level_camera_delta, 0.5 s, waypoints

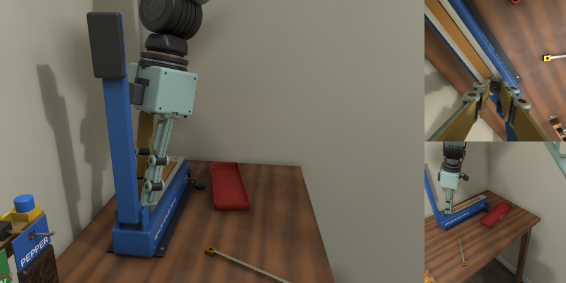R -130 298 573, -17 97 -15, 65 -1 -76, 24. Camera 400, 0 32 95, 100 -1 0

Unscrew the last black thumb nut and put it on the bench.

R497500500500408500486
